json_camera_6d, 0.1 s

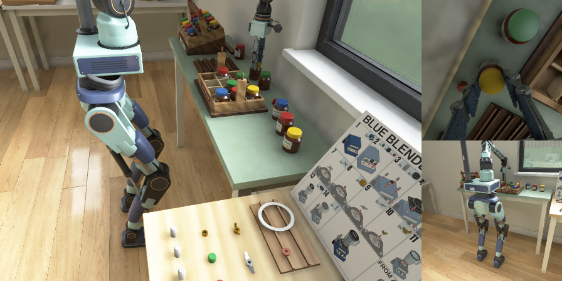R 204 -348 1334, -4 80 60, -50 50 -71, 43. Base. Camera 1395, 4 -80 -60
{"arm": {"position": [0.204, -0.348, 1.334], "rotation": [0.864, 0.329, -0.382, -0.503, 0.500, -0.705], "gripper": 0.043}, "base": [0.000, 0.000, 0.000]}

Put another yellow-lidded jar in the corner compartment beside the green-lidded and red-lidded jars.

{"arm": {"position": [0.204, -0.348, 1.334], "rotation": [0.864, 0.328, -0.383, -0.502, 0.501, -0.705], "gripper": 0.029}, "base": [0.000, 0.000, 0.000]}
